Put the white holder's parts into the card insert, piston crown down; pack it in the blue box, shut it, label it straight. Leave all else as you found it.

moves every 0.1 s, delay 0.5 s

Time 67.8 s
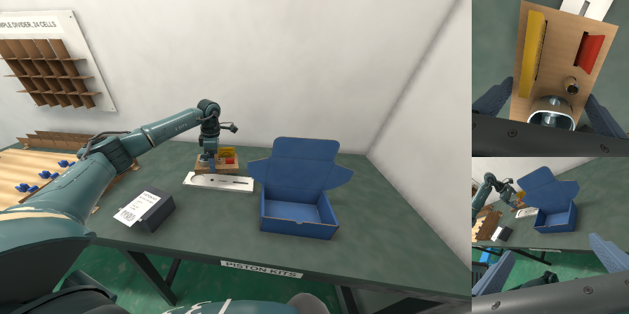C535 R591543261458552575590537524110e610577179 L475597378500600500503500400102e422554331 E522535

hold
hold
hold
R500500501500500500460 L500498500
R500503503501498499460 L500493499
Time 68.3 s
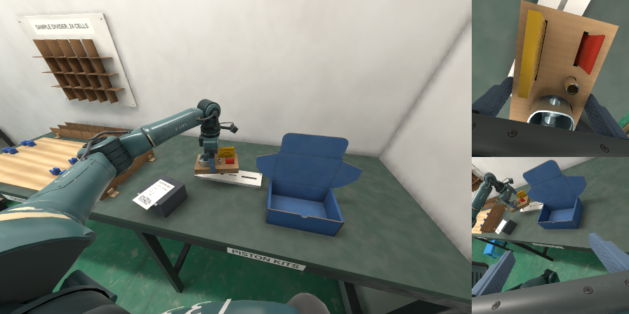C535 R591543261459552575590537524110e612577178 L475598378500600500503500400102e420554327 E522536

R499507508501495499460 L500486498
R498513516502491498460 L500479492501500500500
R497520524503487496460 L501476482502501500500
R496526532505482495460 L501481466504502500500
R496530538506478494460 L503489453505503500500
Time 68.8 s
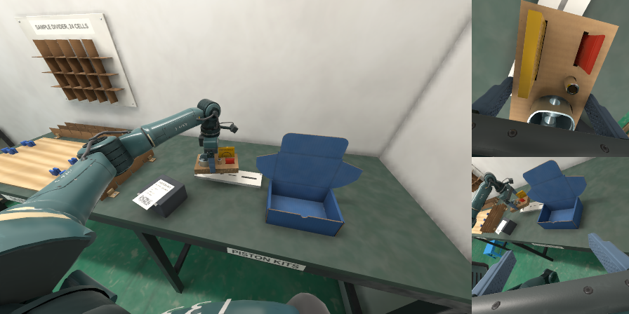C535 R591543261459552575590537524108e612577179 L475597378500600500503500400102e420553327 E522536

R496533541506476494463 L509494449505503499500
R496532540506477494500e525455515 L515496452505503499500
R498525530505484495500e520454512 L517499467504503500500
R500516519504490496500e513465510 L517500482502502500500
R500511514503493498500e509475512 L517500491501501499500
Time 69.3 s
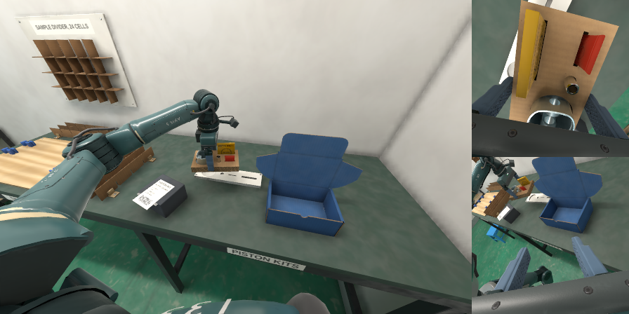C535 R589553273444550566583530547058e613575181 L475588367500600505501505400102e415551326 E522536

R501511513502494498500e507488515 L516499493502501499500
R501510512502494498500e504505518 L516499493502501500500e511495506
R500511512502493498500 L516499492502501500500e509492505
R499518520503488497500 L526499492503502500500e518494508
R497528531504482495500 L542500493504502499500e536497513
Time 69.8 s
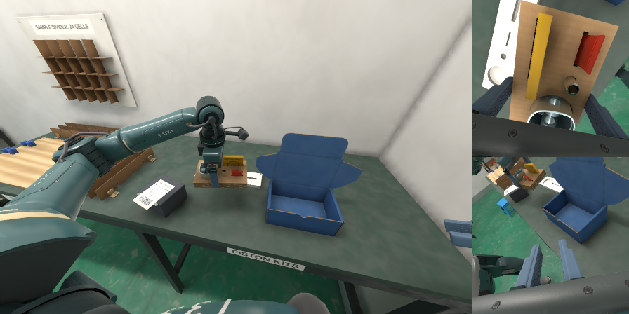C535 R587566288430551550565518573026e624556188 L483586350501599512497513401102e411552324 E522536

R496534539505478494500e491538570 L554501494505503499500
R496535540506477494500e488522568 L557502494506503499500
R491531533505481495500 L556502493507504499500
R484529524503487496500 L555505493508504499500
R479525517502493497500 L555507493509504499500
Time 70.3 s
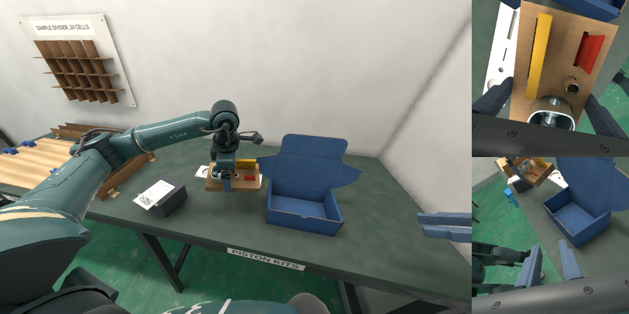C535 R587574297425552540552511584026e625563200 L494587346502598517494517402102e418551327 E522535

R475522512501497498500 L555508492509505499500
R476518507501499499500 L553508493509505499500
R482512504 L549508494509505499500
R490507502 L538506495507504499500
L525504497505503499500
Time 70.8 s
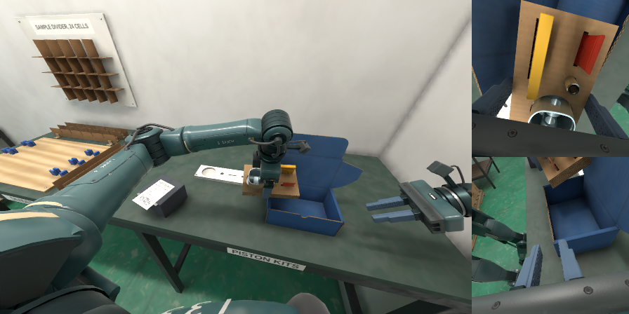C535 R581591314420557517522501598026e619575231 L524588342504596529488529405102e444550332 E522536

L513502499
hold
hold
hold
L500499500
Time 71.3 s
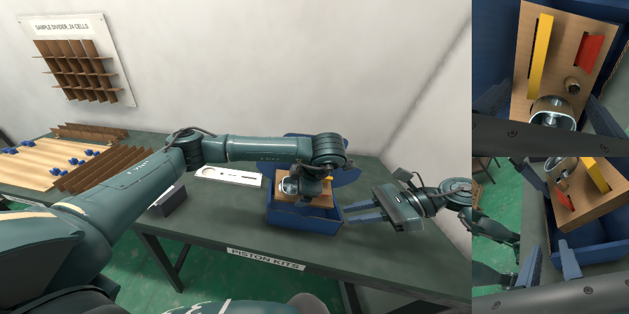C535 R572597317420557517520500598026e615580235 L547592339508591541482542411102e468550329 E522536

L500501500
R499500499 L499505502
L498511504500501500500
R499500498500501500500 L497518505
R499501498 L496522504499502500500
R496503498 L497521502498501500500
